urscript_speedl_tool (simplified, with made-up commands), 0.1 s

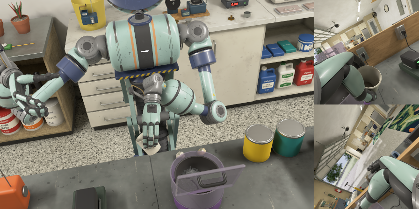R -335 484 676, 99 3 -10, -10 15 -98, 96, tips 15 -12 123, 21 106 124, 4 106 125, -13 107 122. L -105 817 787, -12 92 -37, -7 37 93, 56, tips 16 -9 124, 21 -80 125, 4 -80 125, -13 -73 121. Camera 1925, -5 64 77, 100 8 0

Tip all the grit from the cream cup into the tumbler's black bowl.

right: speedl(in_tool([0.000, 0.000, 0.000, 0.00, 0.00, 0.00]), a=5)
right: rq_move(0)
right: set_thumb([0.000, 0.000, 0.000])
right: set_index([0.000, 0.000, 0.000])
right: set_middle([0.000, 0.000, 0.000])
right: set_ring([0.000, 0.000, 0.000])
left: speedl(in_tool([0.028, 0.055, 0.054, -0.31, 0.53, -0.40]), a=5)
left: rq_move(145)
left: set_thumb([0.000, 0.000, 0.000])
left: set_index([0.000, 0.000, 0.000])
left: set_middle([0.000, 0.000, 0.000])
left: set_ring([0.000, 0.000, 0.000])
